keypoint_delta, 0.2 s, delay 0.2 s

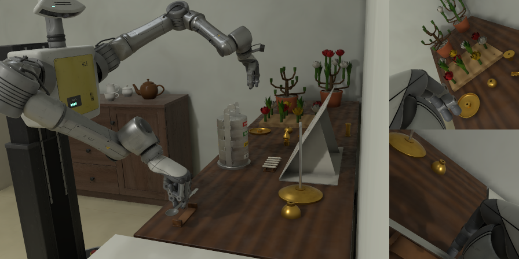R -73 474 1006, 0 100 0, 91 0 -41, 0, tips 17 39 134, 17 59 136, 7 48 68, -11 42 66. L 237 252 1682, 0 100 0, -39 0 -92, 39, tips 14 -23 134, 25 -79 135, 7 -79 135, -11 -80 131. Base. Camera 531, -2 25 97, 100 7 0

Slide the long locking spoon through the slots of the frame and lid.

R532451572502500502502500502t501515495i502486495m500500500r500500500 L500500501503501503499501495t500500500i500500500m500500500r500500500 B500500500
